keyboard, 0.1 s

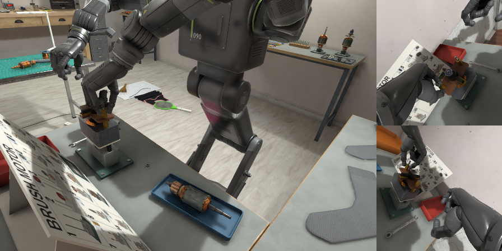R -356 282 695, -5 95 -31, -15 -31 -94, 30, tips 16 16 107, 16 78 108, 6 44 74, -10 41 66, -21 39 59. L -205 290 533, 0 100 0, 94 0 35, 2, tips 15 -33 124, 16 -57 126, 7 -44 68, -10 -40 61, -21 -39 55. Base. Camera 1303, 3 52 85, 100 -6 0

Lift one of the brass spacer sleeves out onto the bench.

R> z2 thumb 1 -2 4 index -1 3 5 L> x2 middle 0 0 -2 little -1 -1 -2
